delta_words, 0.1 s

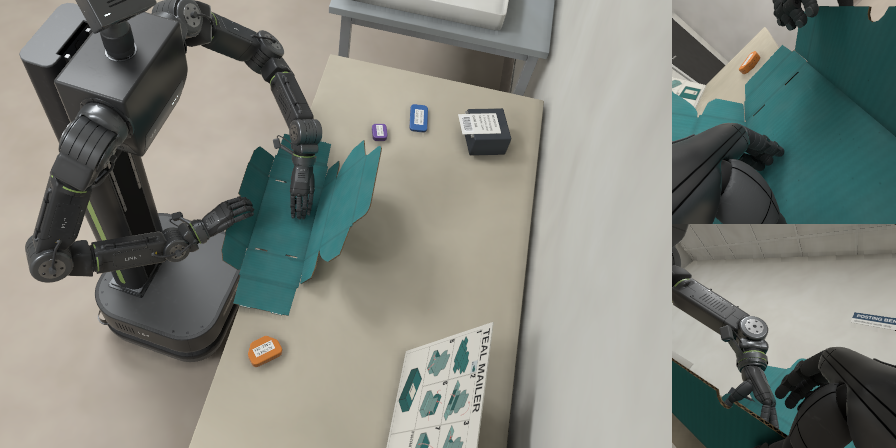R -159 1501 996, 70 50 51, 49 -86 17, 43, tips 14 7 105, 18 64 105, 4 63 106, -10 64 102, -23 65 92. L -19 1558 1067, 1 100 -2, 7 2 100, 81, tips 12 11 103, 18 -89 104, 1 -90 104, -10 -90 102, -24 -88 86. Base. Camera 2373, 5 84 54, 100 -6 0

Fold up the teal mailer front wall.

R right 32 up 8 near 8 tipaway 3 ccw 8 tipleft 3 close 17t498513499i500500500m500500500r500499500l500500500 L left 1 down 7 away 1 tipaway 1 close 1t501500500i500500500m502501501r500500500l500500500 B500500500
